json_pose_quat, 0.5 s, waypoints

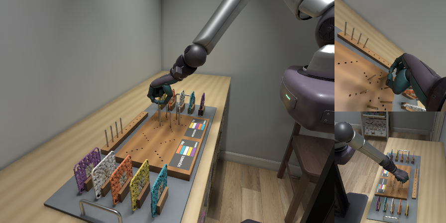R 554 -84 108, 9 0 -100, 100 0 9, 0, tips 17 37 106, 19 53 108, 7 44 63, -10 42 56, -22 42 51. Base. Camera 277 588 421, 30 -85 -43, -94 -34 0
{"arm": {"position": [0.554, -0.084, 0.108], "rotation": [0.033, 0.707, 0.706, 0.033], "gripper": 0.000, "thumb": [0.017, 0.037, 0.106], "index": [0.019, 0.053, 0.108], "middle": [0.007, 0.044, 0.063], "ring": [-0.010, 0.042, 0.056], "little": [-0.022, 0.042, 0.051]}, "base": [0.000, 0.000, 0.000]}

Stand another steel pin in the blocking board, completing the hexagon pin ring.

{"arm": {"position": [0.558, -0.086, 0.093], "thumb": [0.019, 0.041, 0.104], "index": [0.020, 0.049, 0.106], "ring": [-0.011, 0.042, 0.056]}}
